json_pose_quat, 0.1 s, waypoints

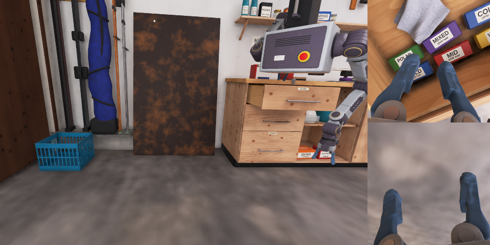R 110 -199 472, 0 0 -100, 0 -100 0, 72. L 441 223 906, 25 19 -95, 17 -97 -15, 23. Base. Camera -1080 -379 883, 63 74 -24, 76 -64 4
{"right": {"position": [0.110, -0.199, 0.472], "rotation": [0.001, 1.000, 0.000, 0.000], "gripper": 0.072}, "left": {"position": [0.441, 0.223, 0.906], "rotation": [0.087, -0.984, -0.074, -0.135], "gripper": 0.023}, "base": [0.000, 0.000, 0.000]}

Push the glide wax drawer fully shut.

{"right": {"position": [0.110, -0.200, 0.472]}, "left": {"position": [0.396, 0.170, 0.906], "rotation": [0.079, -0.975, -0.132, -0.159], "gripper": 0.017}}
